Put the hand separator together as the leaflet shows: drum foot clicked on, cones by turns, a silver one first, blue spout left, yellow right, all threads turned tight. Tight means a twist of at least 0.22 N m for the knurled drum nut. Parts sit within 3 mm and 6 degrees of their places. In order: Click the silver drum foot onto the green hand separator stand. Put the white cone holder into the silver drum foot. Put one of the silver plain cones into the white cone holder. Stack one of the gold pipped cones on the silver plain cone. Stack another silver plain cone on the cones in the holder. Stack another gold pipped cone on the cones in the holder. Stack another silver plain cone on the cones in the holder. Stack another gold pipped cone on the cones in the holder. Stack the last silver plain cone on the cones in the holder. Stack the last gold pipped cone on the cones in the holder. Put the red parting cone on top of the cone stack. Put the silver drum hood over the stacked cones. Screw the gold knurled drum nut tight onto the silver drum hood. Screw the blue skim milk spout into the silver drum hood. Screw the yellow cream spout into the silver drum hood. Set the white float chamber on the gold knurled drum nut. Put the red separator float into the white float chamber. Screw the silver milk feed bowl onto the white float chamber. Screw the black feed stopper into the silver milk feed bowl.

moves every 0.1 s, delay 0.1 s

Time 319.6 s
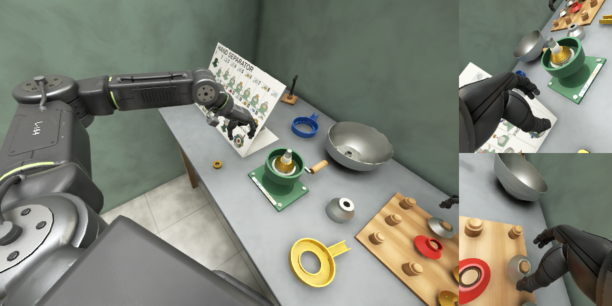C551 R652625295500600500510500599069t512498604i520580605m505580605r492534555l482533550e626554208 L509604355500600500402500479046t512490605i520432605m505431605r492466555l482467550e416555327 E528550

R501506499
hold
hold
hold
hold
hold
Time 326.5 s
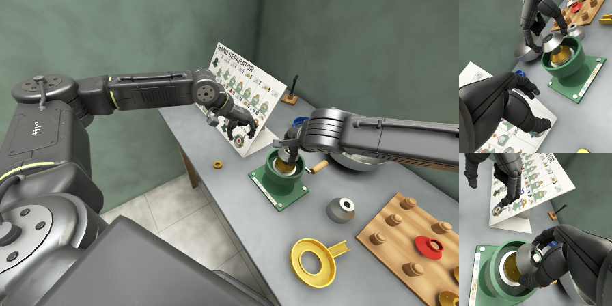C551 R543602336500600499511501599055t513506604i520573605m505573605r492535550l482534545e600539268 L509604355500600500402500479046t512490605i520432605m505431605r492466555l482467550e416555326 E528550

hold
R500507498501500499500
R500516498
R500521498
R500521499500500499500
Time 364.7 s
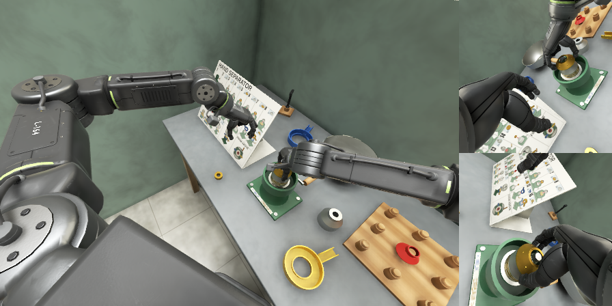C551 R543623336500600500510500599055t513506604i520573605m505573605r492534550l482534545e601558269 L509604355500600500402500479046t512490605i520432605m505431605r492466555l482467550e416555326 E528550

R501512498
R501510498
hold
R500502499
R500500499
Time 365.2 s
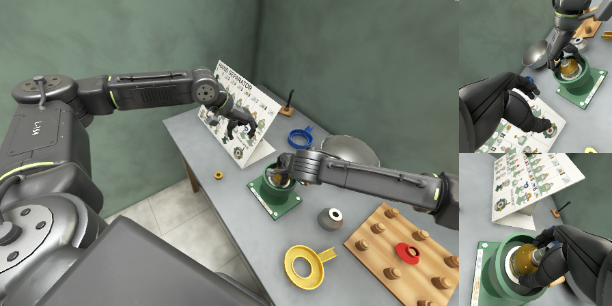C551 R543629336499600500510501599055t513506604i520573605m505573605r492534550l482534545e600562269 L509604355500600500402500479046t512490605i520432605m505431605r492466555l482467550e416555326 E528550

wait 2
R501499499500499500500t500503500i500498500m500499500
Rt500499500i500500501m500499500
Ri500501500m500501500
R500498498t500498500i500502500m500502500
R500488498t500498500i500503499m500503500e500491501
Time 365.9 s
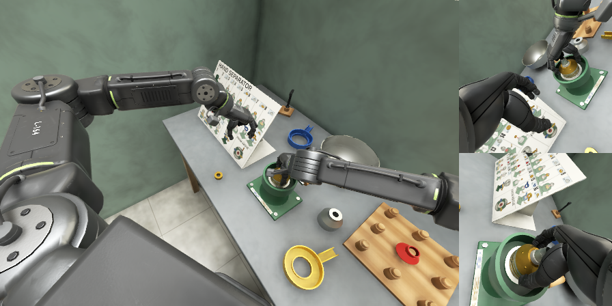C551 R543629336499600500510501600057t513504604i520574606m505574605r492534550l482534545e600562269 L509604355500600500402500479046t512490605i520432605m505431605r492466555l482467550e416555326 E528550

R500476498t500497500i500503500m500503500e501483501
R500463499t500495500i500505500m500505500r500500502l500500501e503476500
R501457498l500499503e506474497
R508462494e510478493
R517473489r500500502l500499503e514483486
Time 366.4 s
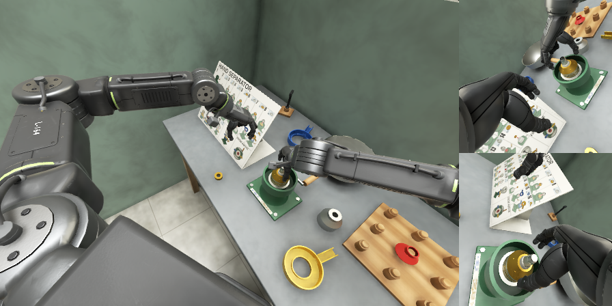C551 R543618336499600500510500600067t513500604i520579605m505579605r492534552l482534546e602555268 L509604355500600500402500479046t512490605i520432605m505431605r492466555l482467550e416555326 E528550

R532489481e525493474
R544500474r500500502e531498462
R551510469l500500501e534503456
R553515467r500500502e532504452
R553517467l500500501
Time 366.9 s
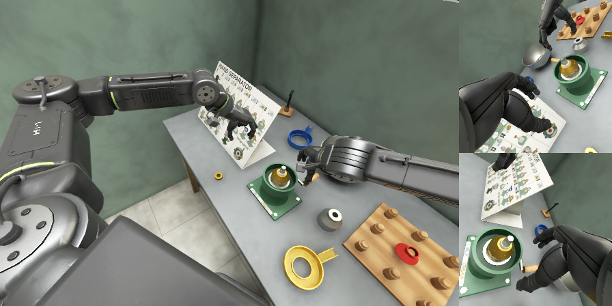C551 R558614327499600500509500600069t513498604i520580605m505580605r492534554l482533549e613551256 L509605355500600500402500479046t512490605i520432605m505431605r492466555l482467550e416555326 E528550

R553518468
R553519468
R552520468e516505450
R552521468e512503452
R552522468e509502453
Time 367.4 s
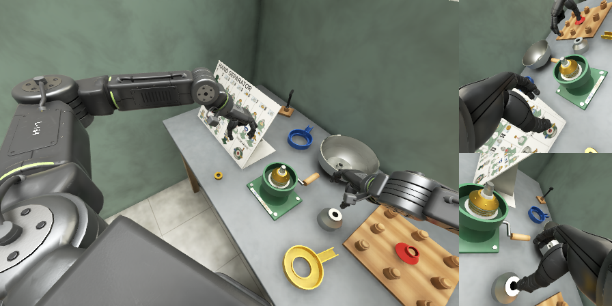C551 R582622314499600500509500600069t513498604i520580605m505580605r492534556l482533550e624554232 L509604355500600500402500479046t512490605i520432605m505431605r492466555l482467550e416555327 E528550

R552522469e506504455
R551522469500501499500e503503461
R551522469
R551522469
R551523469
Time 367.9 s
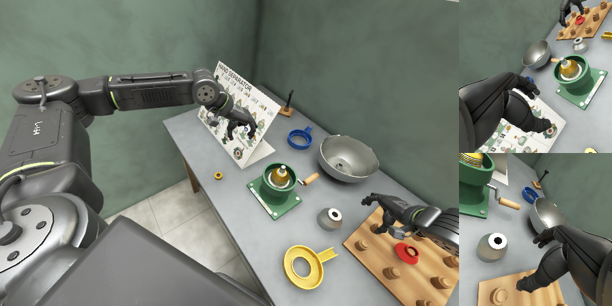C551 R605632300499600500510500600069t513498604i520580605m505580605r492534556l482533550e626556212 L509604355500600500402500479046t512490605i520432605m505431605r492466555l482467550e416555327 E528550

R551523469
R550523470
R548521471e498504486
R539517477e498507490
R528512483
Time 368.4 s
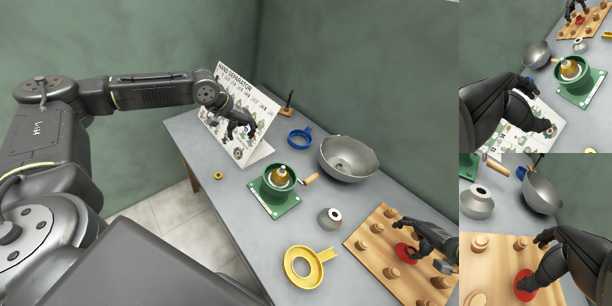C551 R628643287499600500510500600069t513498604i520580605m505580605r492534556l482533550e625557202 L509604355500600500402500479046t512490605i520432605m505431605r492466555l482467550e416555327 E528550

R516506490
R507502495500500499500
hold
hold
hold
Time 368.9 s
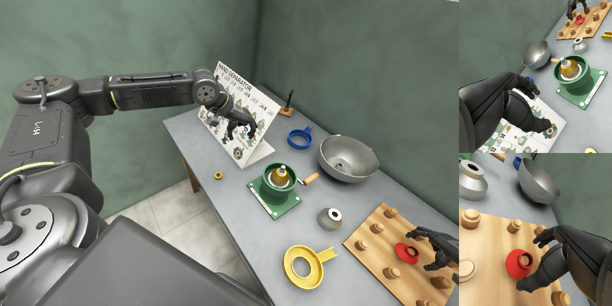C551 R636646282499600500510500599069t513498604i520580605m505580605r492534556l482533550e625558200 L509604355500600500402500479046t512490605i520432605m505431605r492466555l482467550e416555327 E528550

hold
R498499500
R497499500
R497500500
hold
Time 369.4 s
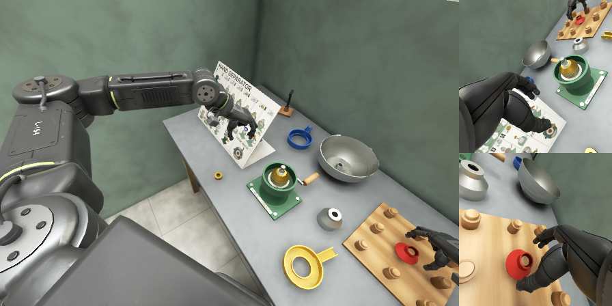C551 R636646282500600500510500599069t513498604i520580605m505580605r492534556l482533550e625558200 L509604355500600500402500479046t512490605i520432605m505431605r492466555l482467550e416555327 E528550

hold
R499499500
hold
R499500500t500504500i499497500m500497500
R499504500t500510500i499491500m500491500
R499509500t500507500i500497500m500495500
R499511500t500507500i500497500m500497500r500500499l501500499
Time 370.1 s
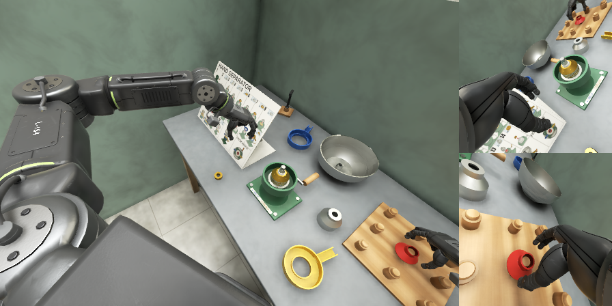C551 R635647282500600500510500599058t513504604i520575605m505575605r492534556l482533550e625558200 L509604355500600500402500479046t512490605i520432605m505431605r492466555l482467550e416555327 E528550

R499511500t500502500i500498500m500498500r500499500l501500500
R499507500t500505500i500495500m500495500
Ri500495500l500500501
Rt500501500i500499500m500499500
Rt500505500i500497500m500498500r500500499l500500499
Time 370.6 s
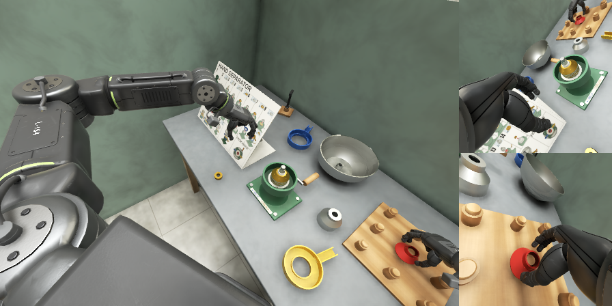C551 R635651283500600500510500599047t513510604i520570605m505570605r492533556l482533550e625560203 L509604355500600500402500479046t512490605i520432605m505431605r492466555l482467550e416555327 E528550

Rt500501500m500498500r499500500l500499500
Rt500503500r500501499l500500499
Rt500503500i500496500m500496500r500501500l500500501
R499499499500499500500t500508500i500491500m500491500
Ri500491500m500491500r500500501
Rt500504500i500498500m500498500r500500499l500500499
Rt500499500i500499500m500499500r500499500l500500499
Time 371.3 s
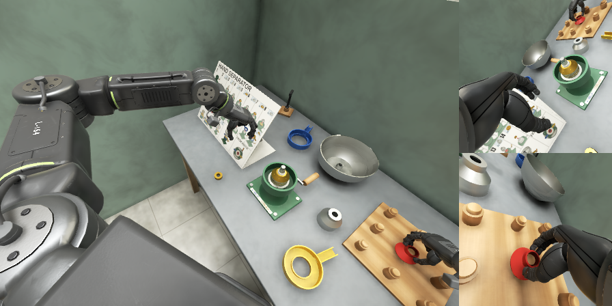C551 R635651283499600500509500600029t513519604i520560605m505560605r492534555l482533550e625560203 L509604355500600500402500479046t512490605i520432605m505431605r492466555l482467550e416555327 E528550

Rt500503500i500496500m500496500
Rr500500501l500500501
R499497500t500504500
R499488500i500499499m500499499
R498476500t500507499i500498500m500499499r500500498l500500498
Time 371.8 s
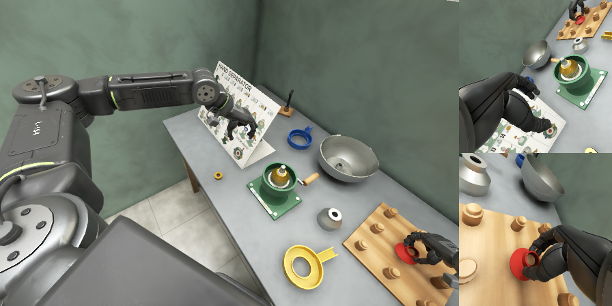C551 R635650283499600500509500600026t513519605i520558606m505558606r492534556l482533550e625560203 L509604355500600500402500479046t512490605i520432605m505431605r492466555l482467550e416555327 E528550

R493462503i500499499l501500498
R485453507t501508498i499496499m500496499r500500497
R473452515l501500498
R462456521t501506499m500495499r500500498
R454463526t500506499r500500498l500500498
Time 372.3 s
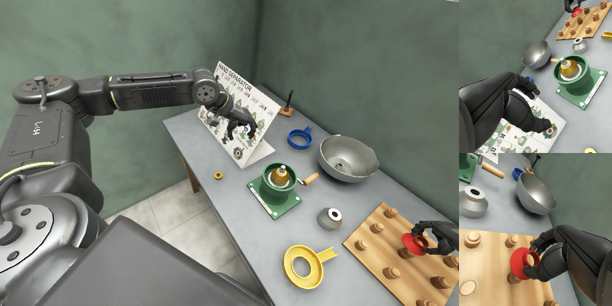C551 R629633286500600500509500600025t513520604i520558605m505558605r492534553l483533548e624556197 L509604355500600500402500479046t512490605i520432605m505431605r492466555l482467550e416555327 E528550

R450468528
R448472529
R447474529m500497499r499501499l500501499
R446476530
R446478530
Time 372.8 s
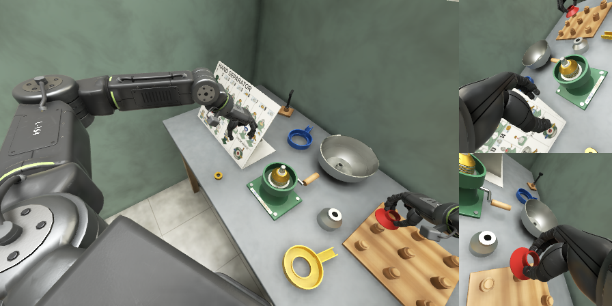C551 R607619299500600500510500600025t513520605i520558605m505558605r492534551l482533546e626554205 L509604355500600500402500479046t512490605i520432605m505431605r492466555l482467550e416555327 E528550

R445481530e498496551
R445482530e495494554
R445483531e491493557
R445484531e486494559
R444486531
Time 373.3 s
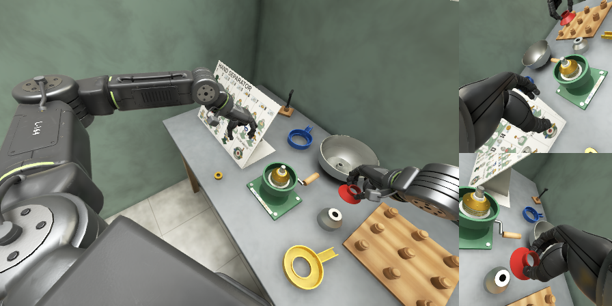C551 R582611313500600500509500600025t513520605i520558605m505558605r491534550l482534545e625552227 L509604355500600500402500479046t512490605i520432605m505431605r492466555l482467550e416555327 E528550

R444487531
R444489530e472493558
R444492530e467491557 Le501502501
R445496530e464494553
R448501529e463502547
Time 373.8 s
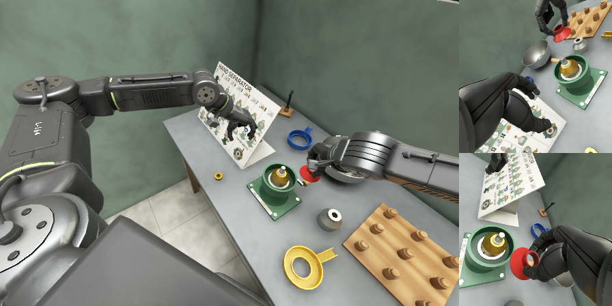C551 R557607328500600499509501600025t513520605i520558605m505558605r491534550l482534545e614549254 L509605355500600500402500479046t512490605i520432605m505431605r492466555l482467550e416555327 E528550

R460509522e468507536
R473519514e478513524
R488524506
R496524501
R500517498
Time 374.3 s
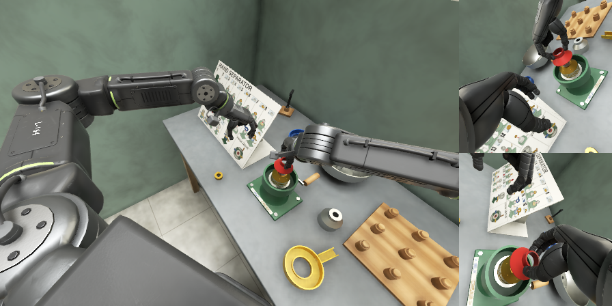C551 R543613336500600499509501600025t513520605i520558605m505558605r491534550l482534545e602552268 L510604355500600500402500479046t512490605i520432605m505431605r492466555l482467550e417555326 E528550

R500508498
R500502499501501500500
hold
hold
R501499498
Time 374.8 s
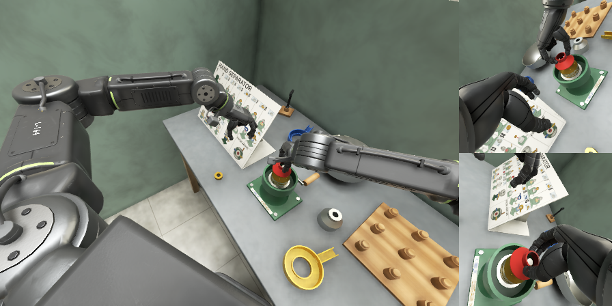C551 R543616336500600500510500599025t513520605i520558605m505558605r491534550l482534545e601555269 L509604355500600500402500479046t512490605i520432605m505431605r492466555l482467550e416555326 E528550

hold
R501500498500500498500
R501503498500500495500
R501509498
R501514498
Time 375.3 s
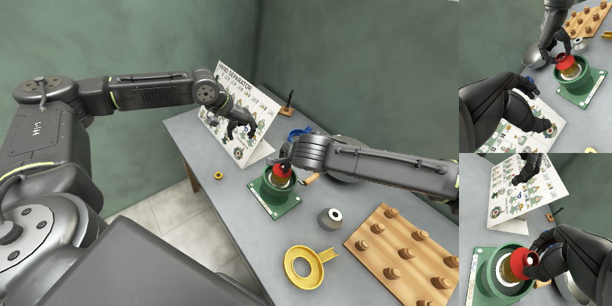C551 R543617336503600500510499599025t513520605i520558605m505558605r491534550l482534545e600555269 L509604355500600500402500479046t512490605i520432605m505431605r492466555l482467550e416555326 E528550

R501516498500500499500
R501514498
hold
hold
R500500498t499507498i500497500r500501499
